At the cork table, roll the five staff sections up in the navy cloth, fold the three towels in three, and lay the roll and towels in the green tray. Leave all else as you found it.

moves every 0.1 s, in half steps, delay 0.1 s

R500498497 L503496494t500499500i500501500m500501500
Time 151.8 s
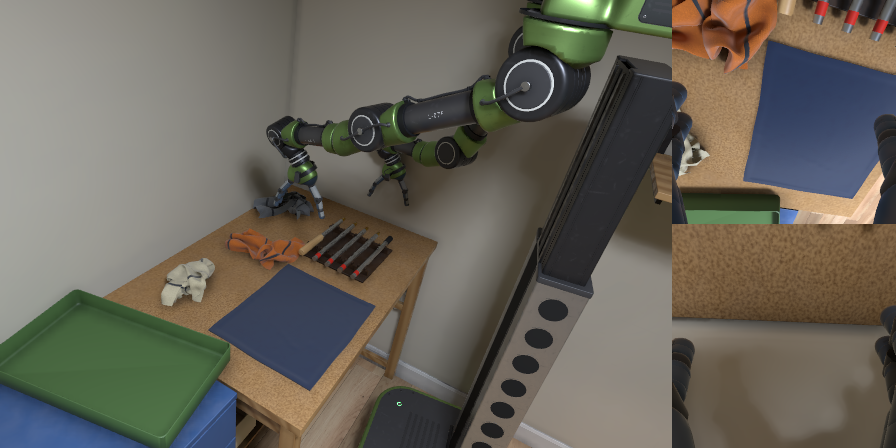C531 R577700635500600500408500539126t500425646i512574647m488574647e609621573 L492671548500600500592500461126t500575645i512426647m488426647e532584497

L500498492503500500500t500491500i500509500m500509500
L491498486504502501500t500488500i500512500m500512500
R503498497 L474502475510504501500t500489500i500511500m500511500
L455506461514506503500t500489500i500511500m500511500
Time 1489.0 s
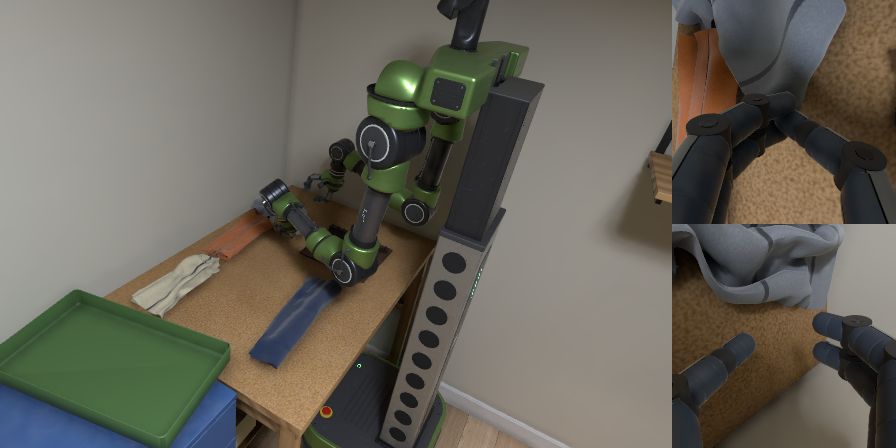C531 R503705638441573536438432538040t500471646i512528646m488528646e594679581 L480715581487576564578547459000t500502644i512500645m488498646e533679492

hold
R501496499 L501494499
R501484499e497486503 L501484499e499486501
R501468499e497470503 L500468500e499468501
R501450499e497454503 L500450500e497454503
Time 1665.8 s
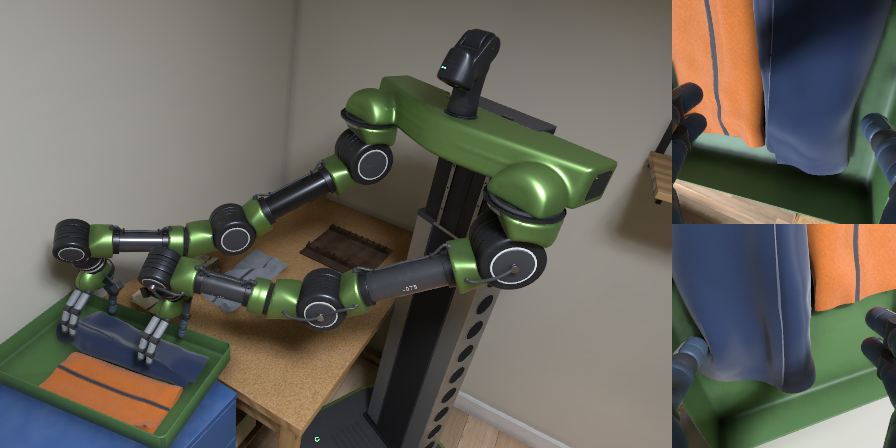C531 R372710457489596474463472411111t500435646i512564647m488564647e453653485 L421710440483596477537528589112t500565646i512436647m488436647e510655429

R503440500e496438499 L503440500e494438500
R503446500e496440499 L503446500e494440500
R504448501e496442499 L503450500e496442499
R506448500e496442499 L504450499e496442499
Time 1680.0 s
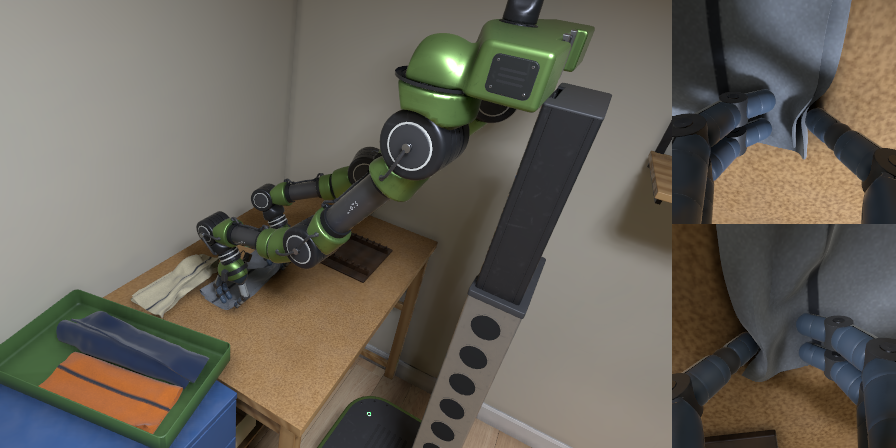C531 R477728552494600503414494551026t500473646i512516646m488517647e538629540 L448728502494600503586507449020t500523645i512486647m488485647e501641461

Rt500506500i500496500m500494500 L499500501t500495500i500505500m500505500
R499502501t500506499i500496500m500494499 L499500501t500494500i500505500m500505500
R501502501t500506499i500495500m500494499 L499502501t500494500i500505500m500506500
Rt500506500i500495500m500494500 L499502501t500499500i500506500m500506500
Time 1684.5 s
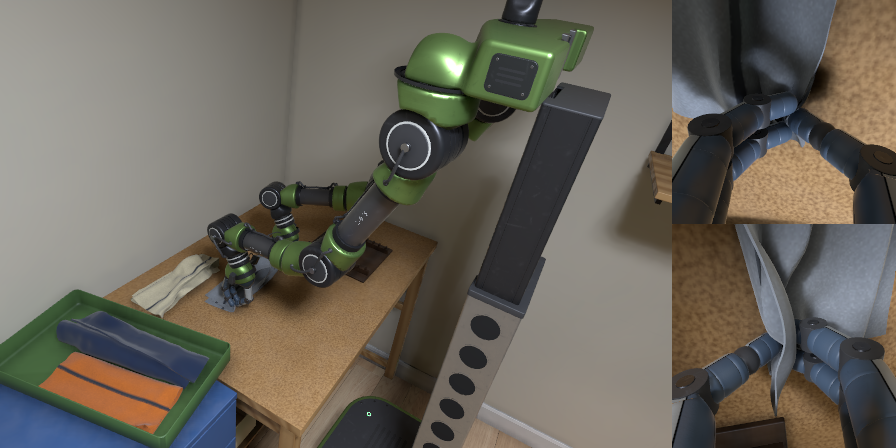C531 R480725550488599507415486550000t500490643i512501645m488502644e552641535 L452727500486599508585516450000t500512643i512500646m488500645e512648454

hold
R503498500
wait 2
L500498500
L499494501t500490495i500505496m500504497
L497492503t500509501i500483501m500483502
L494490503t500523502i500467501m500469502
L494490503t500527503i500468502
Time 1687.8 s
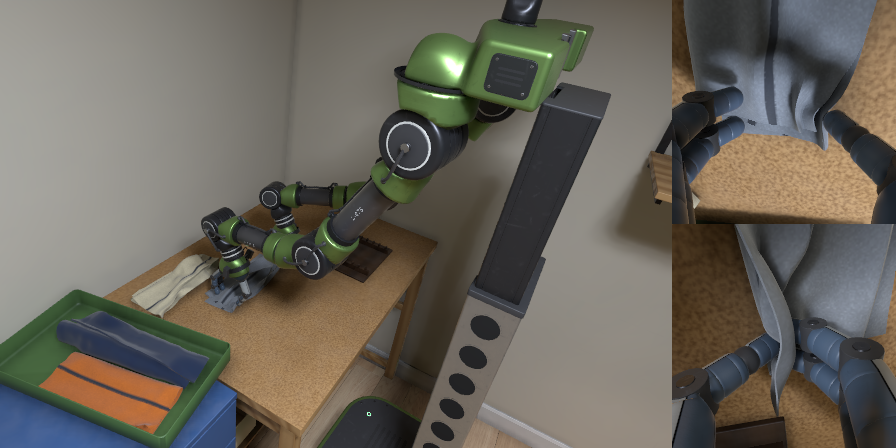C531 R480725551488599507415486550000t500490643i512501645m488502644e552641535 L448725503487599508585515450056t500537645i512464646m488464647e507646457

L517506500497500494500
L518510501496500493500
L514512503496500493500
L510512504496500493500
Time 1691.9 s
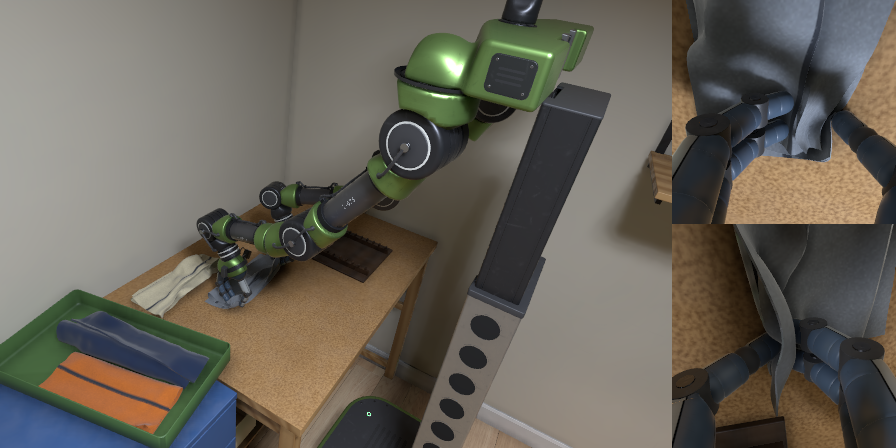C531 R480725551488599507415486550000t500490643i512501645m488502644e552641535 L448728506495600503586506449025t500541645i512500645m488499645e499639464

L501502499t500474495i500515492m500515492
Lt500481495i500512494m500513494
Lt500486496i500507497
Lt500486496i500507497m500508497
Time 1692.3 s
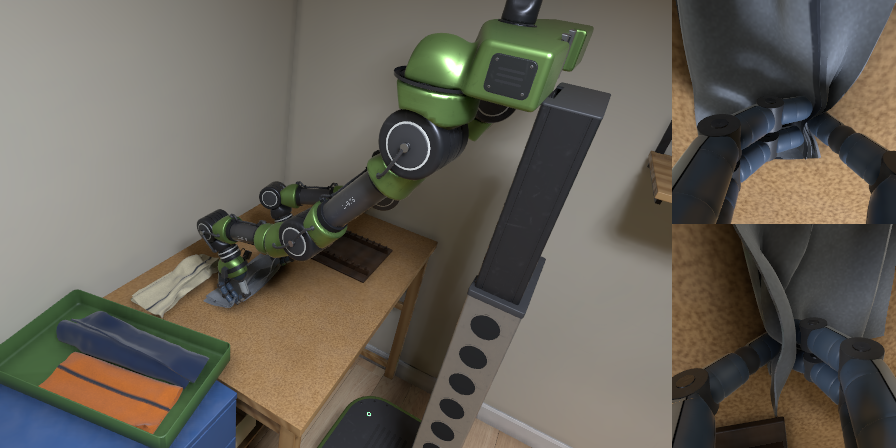C531 R480725551488599507415486550000t500490643i512501645m488502644e552641535 L448729506495600503586506449000t500525643i512510641m488509641e499639464

Lt500485496m500508496
L501498499501500501500
R500496500501500501500 L501494499503500503500t500485495
R497492503503500506500 L501488501504500507500
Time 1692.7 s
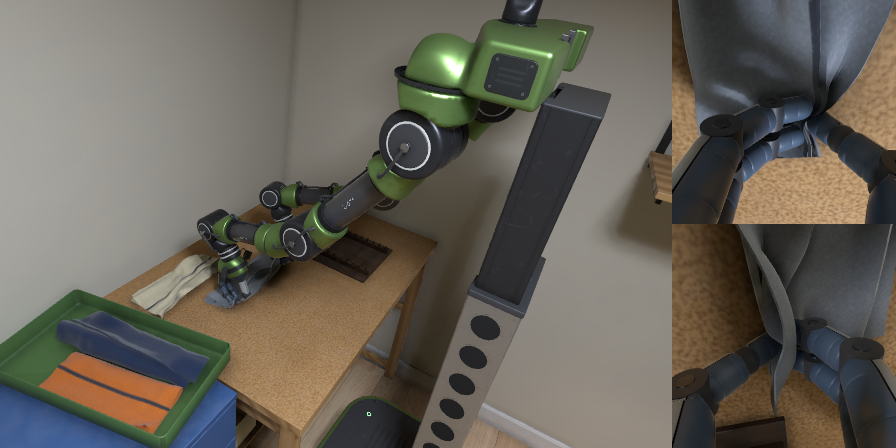C531 R480725551488599507415486550000t500490643i512501645m488502644e552641535 L448729506494600503586507449000t500525643i512510641m488509642e499639464

R496486504504500507500 L501478501506500511500
R496480504506500508500 L501470501509500517500
R494474506507500510500 L500462503511500520500
R493472504507500513500 L501458501514500523500
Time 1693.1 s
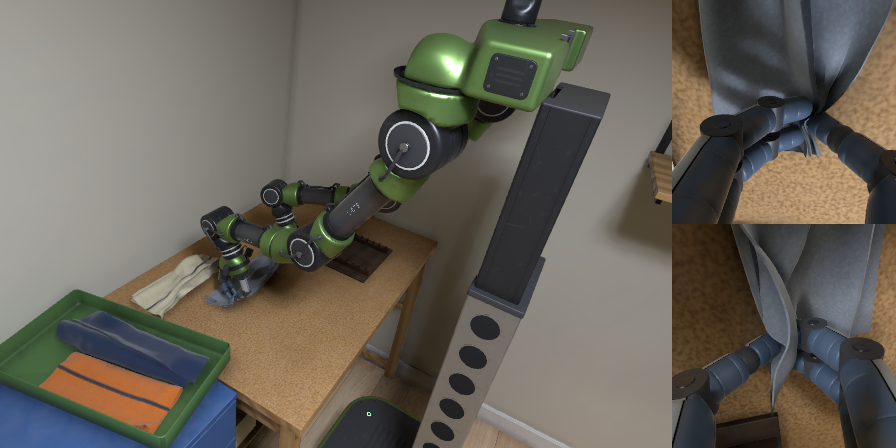C531 R479722551484598509415482550000t500490643i512501645m488502644e554642535 L447725506487599507585515450000t500524643i512510642m488508642e504643460

R492468506509500514500 L500456500514500523500
R494468506510500516500 L500456500513500521500
R494464506510500518500 L500454500511500520500
R496462504511500520500 L499454499510500518500
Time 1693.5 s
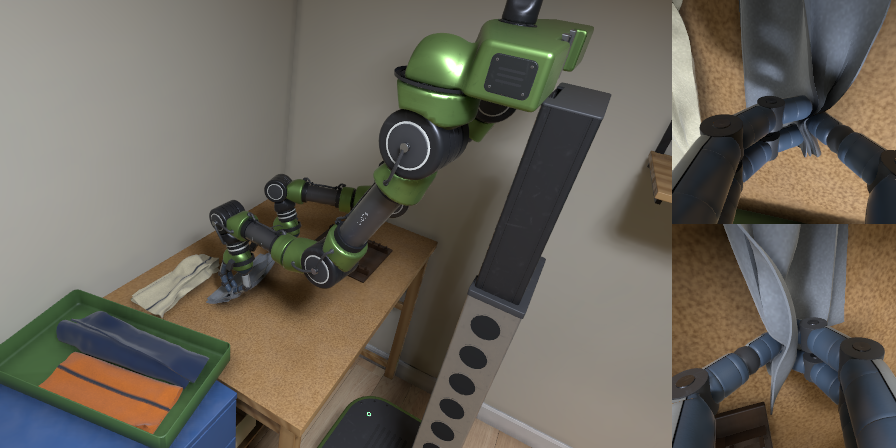C531 R477716553475596515418471549000t500490643i512501645m488502644e560646533 L447717507474595516582531452000t500524643i512509642m488508642e514650453

R496460504511500520500 L499454499510500518500
R497460503511500520500 L499458499510500518500
R497462503510500518500 L500462497509500517500
R497468503509500514500 L500468497509500514500
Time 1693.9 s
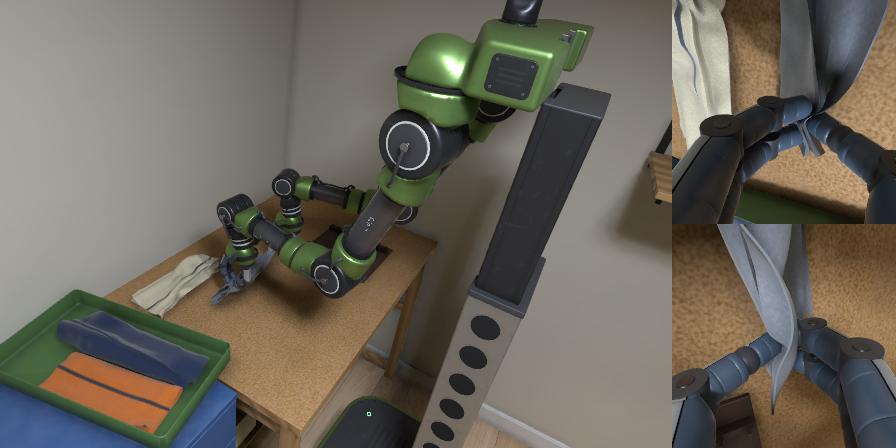C531 R476710554465591521421460547000t500490643i512501645m488502644e565649531 L446710507465591521579541454000t500524643i512509642m488508642e519652449

R499476501507500510500 L500478497507500510500
R500484500504500507500 L500486500
hold
hold
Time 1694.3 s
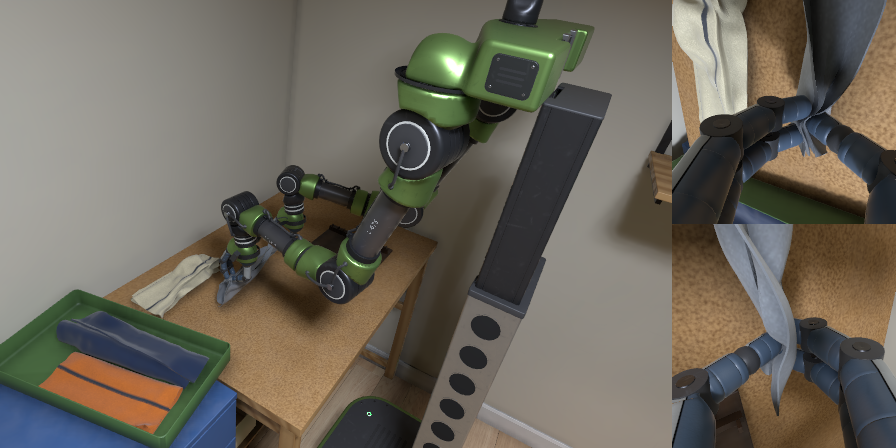C531 R475706554460588524424453545000t500490643i512501645m488502644e569650530 L446707507460588524576547455000t500524643i512509642m488508642e522653447

hold
hold
R503492500501500501500 L503492497500500503500
R504484499501500504500 L503484497503500506500
R507470496506500508500 L503470497504500510500
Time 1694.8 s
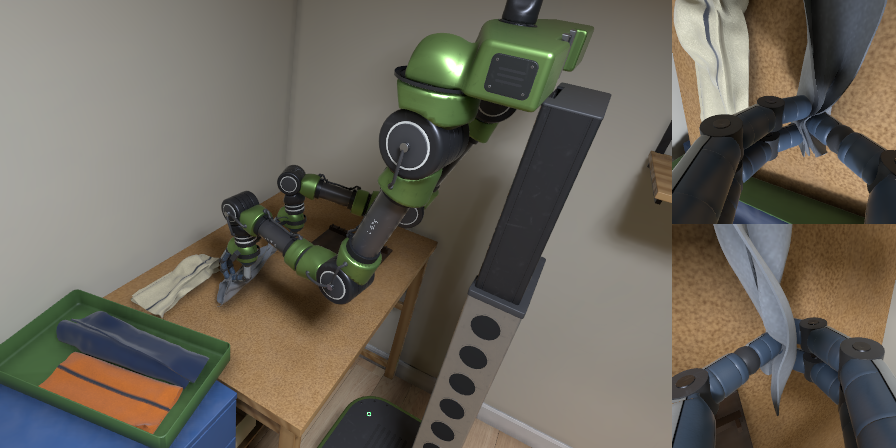C531 R475706554459588524424452545000t500490643i512501645m488502644e569650530 L446706507459588524576547455000t500524643i512509642m488508642e522653447

R510458496507500513500 L503456497507500513500
R513444493510500516500 L504442496509500517500
R513436493511500520500 L504436496511500520500
R511430494513500521500 L504430496513500521500
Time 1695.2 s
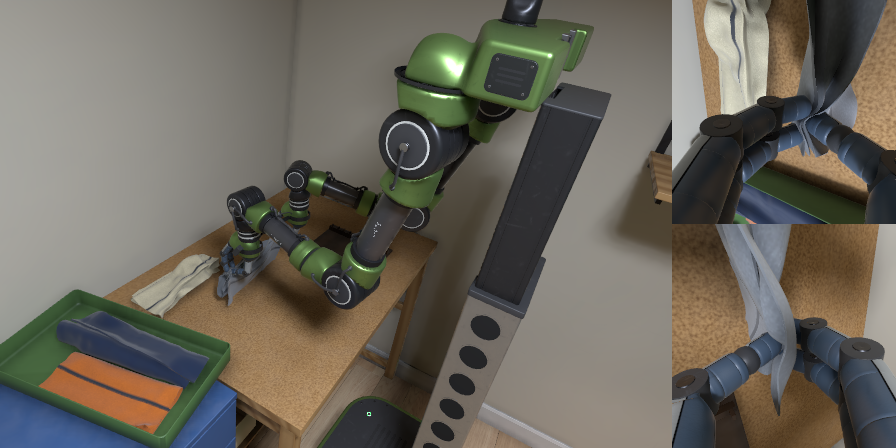C531 R477697553452583529429444542000t500490643i512501645m488502644e575653528 L446697506451583529571556458000t500524643i512509642m488508643e526655443

R510428496513500521500 L503430497513500521500
R510428496513500521500 L503428497513500521500
R507430496513500521500 L503430497513500521500
R506430497511500520500 L503428497511500520500
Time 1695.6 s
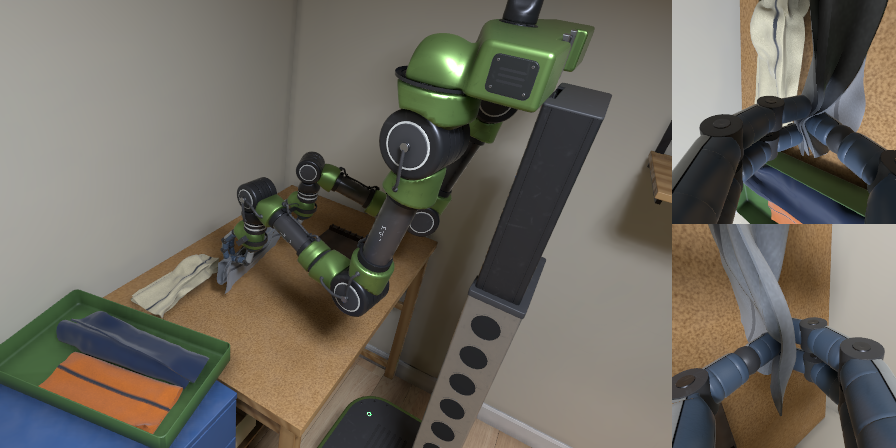C531 R478686552443575534436434538000t500490643i512501645m488502644e580654526 L446686506443575534564566462000t500524643i512509642m488508643e530655441

R503428500511500520500 L501428499511500520500
R503428500510500518500 L499428499510500518500
R501428499510500518500 L497430500510500518500
R500428500510500516500 L496430501509500517500
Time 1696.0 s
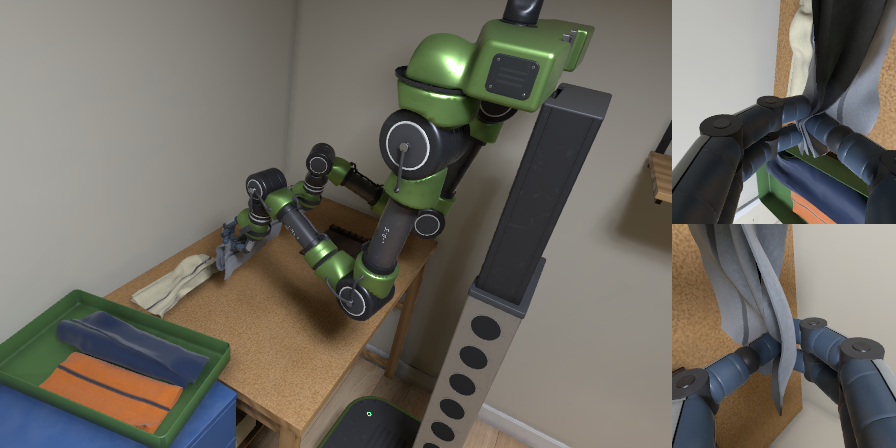C531 R478674552435565538444424533000t500490643i512501645m488502644e584655525 L445674506435566539556576467000t500524643i512509642m488508643e533656438

R500430500510500516500 L496430501509500517500
R499436501510500516500 L496434501509500514500
R499442501509500514500 L496442501509500514500
R501456501506500511500 L497456500506500511500
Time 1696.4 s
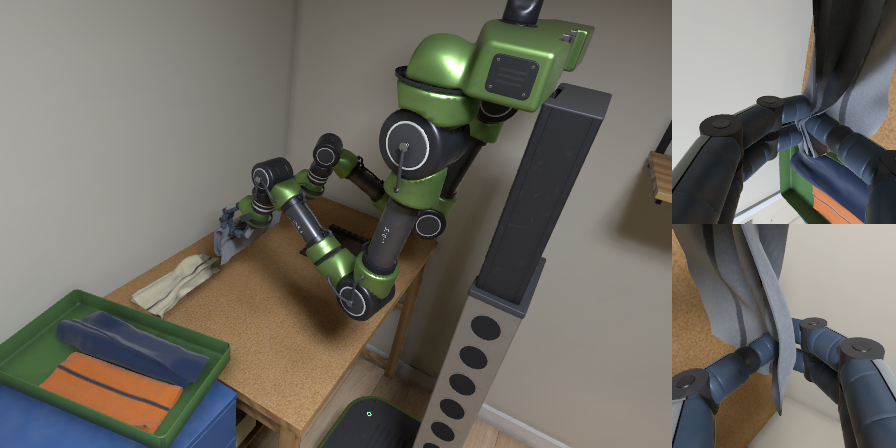C531 R477662553429557542451418529000t500490643i512501645m488502645e584655525 L444662506430557542549582471000t500524643i512509642m488508643e533656438

R501470501504500507500 L497470500
R503484500 L500484500501500504500
hold
hold
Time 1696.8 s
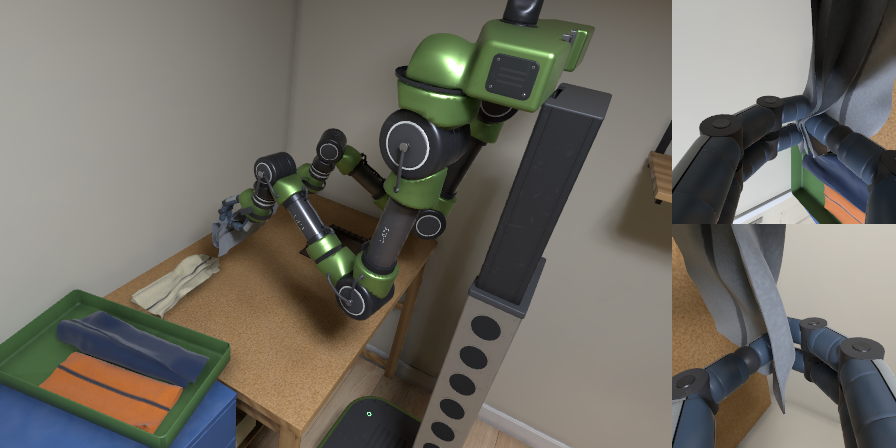C531 R477657553427553543454415527000t500490643i512501645m488502645e584655525 L444657507427553543546585473000t500524643i512509642m488508643e533656439

R501498499 L501498499
hold
hold
hold
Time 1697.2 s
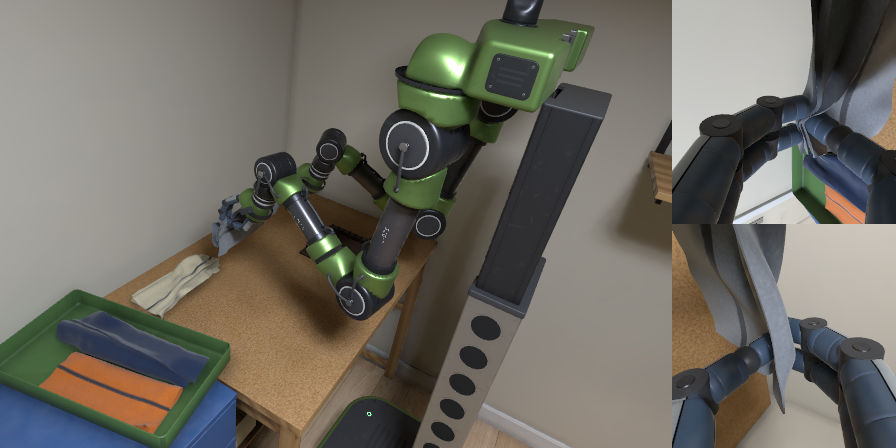C531 R477657553427553543454415527000t500490643i512501645m488502645e584655525 L444657507427553543546585473000t500524643i512509642m488508643e533656439

hold
hold
hold
R503498500
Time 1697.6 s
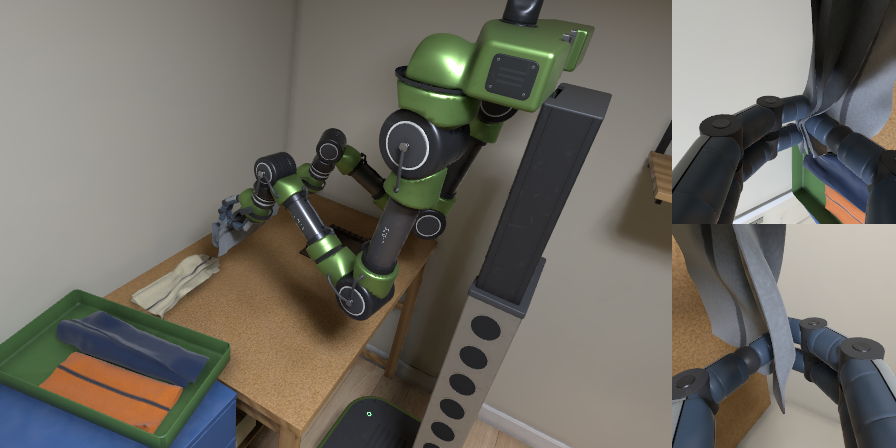C531 R477657553427553543454415527000t500490643i512501645m488502645e584655525 L443657507427553543546585473000t500524643i512509642m488508643e533656439

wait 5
B500500502
B500499508
B501498517
B502498526
B503497535
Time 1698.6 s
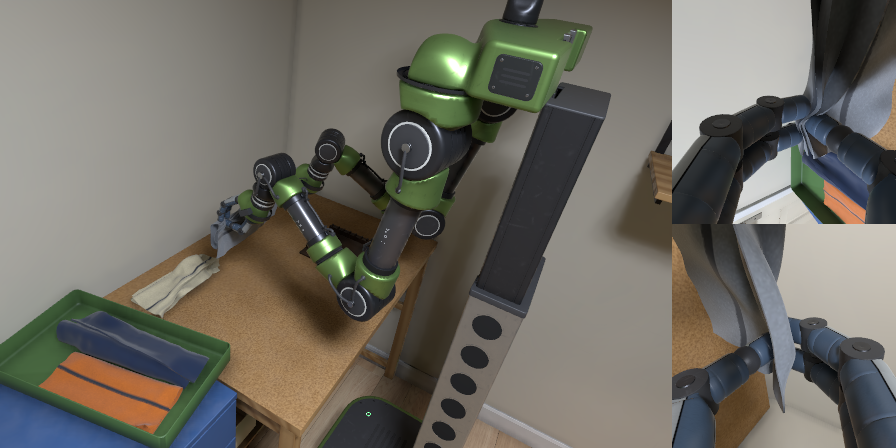C531 R475657550426553541454415526000t500490643i512501645m488502645e583655525 L443657503426553541546585474000t500524643i512509642m488508643e533656438

B503496543
B504495551
B504495558
B505495564
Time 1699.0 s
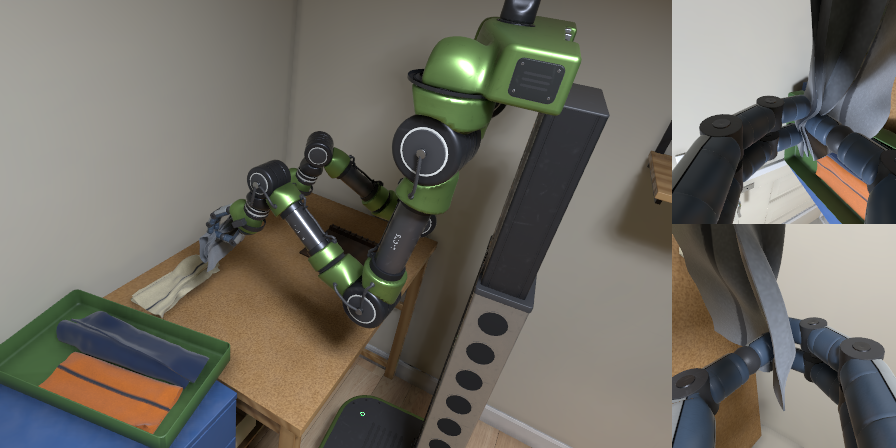C531 R465657538421553532451415520000t500490643i512501645m488502645e575655526 L439657487422553532549585480000t500524643i512509642m488508643e537656433

B505494569
B505493574
B505493578
B506493581
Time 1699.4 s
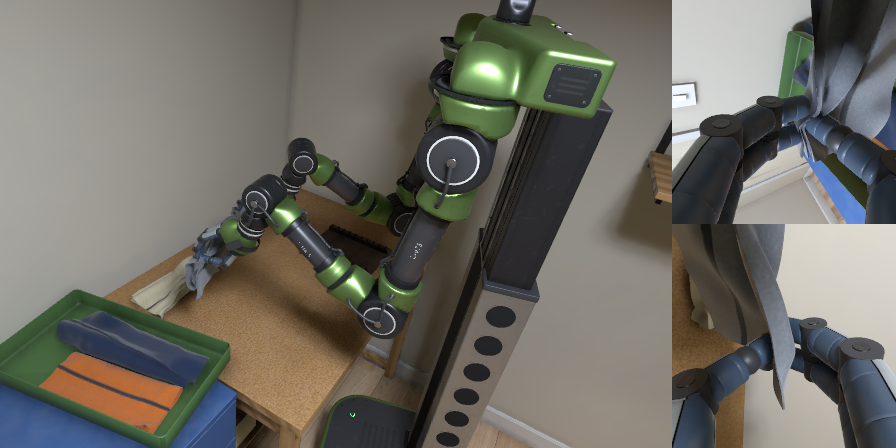C531 R452657514417553515448415509000t500490643i512501645m488502645e563655525 L437657459417553516552585490000t500524643i512509642m488508643e544656426

B506493583
B506493584
B506493584
L503498500 B506493583
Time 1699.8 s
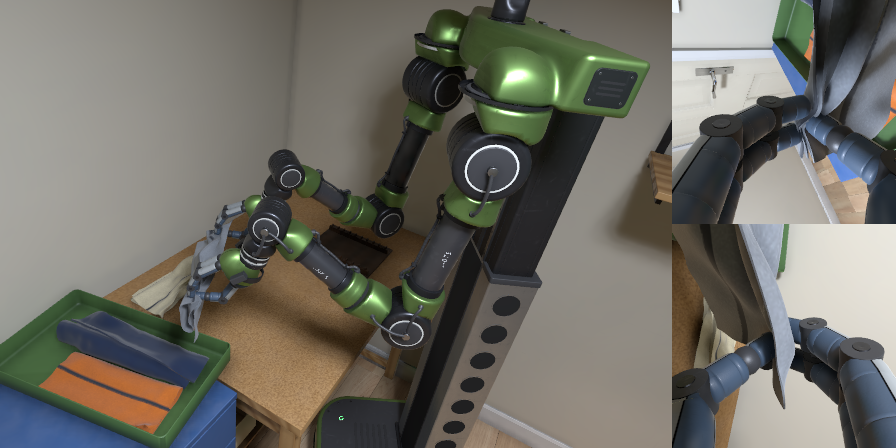C531 R444657483415553495447415496000t500490643i512501645m488502645e548655520 L442657426415553495553585503000t500524643i512509642m488508643e554656420

B506493581
B506493578
B506493574
B505494569
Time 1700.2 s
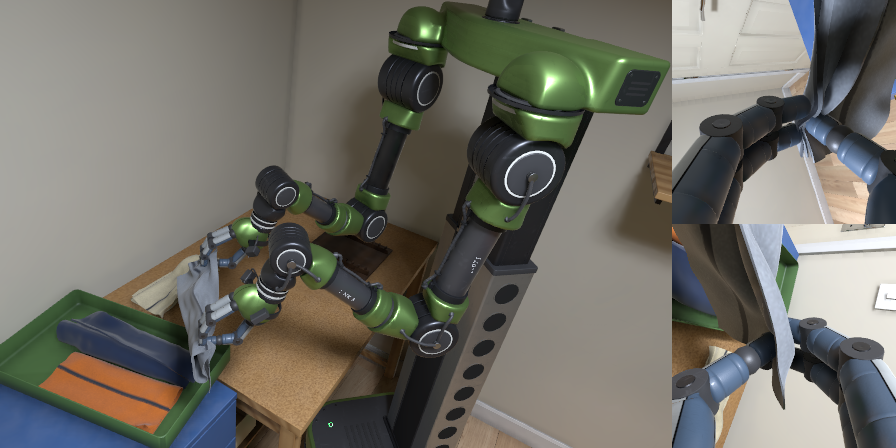C531 R443657452419553475449415484000t500490643i512501645m488502644e536655513 L455657396419553475551585516000t500524643i512509642m488508643e565656417

B505495564
B504495558
B503495551
B503496544
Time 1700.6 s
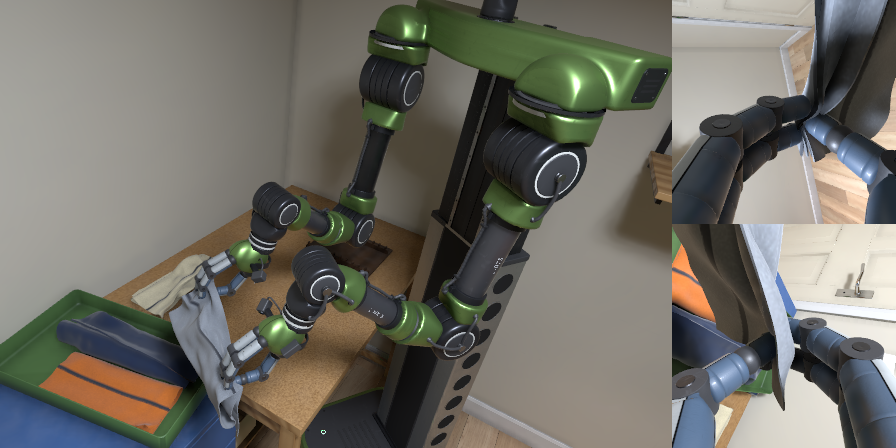C531 R448657427426553460453415474000t500490643i512501645m488502645e527655504 L470657375425553460547585525000t500524643i512509642m488508643e575656416

B503497536
B502498527
B501498518
B501499510
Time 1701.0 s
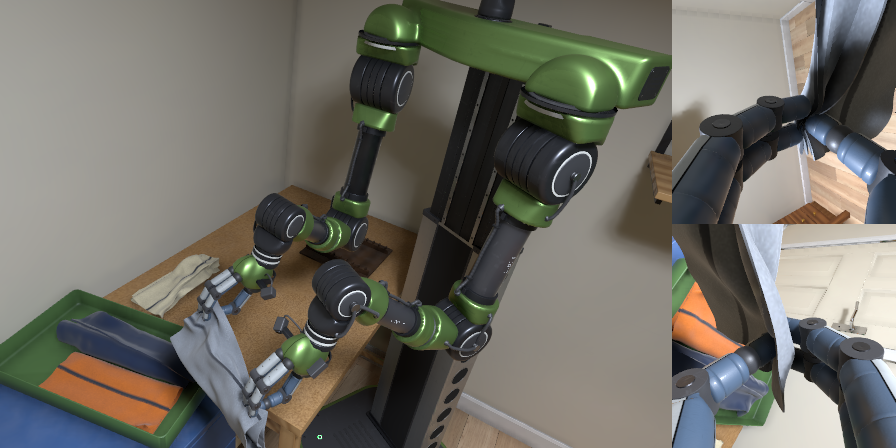C531 R453657412431553451457415469000t500490643i512501645m488502645e523655498 L482657363431553451544585530000t500524643i512509642m488508643e580656417

hold
hold
hold
R501500501 L501500501
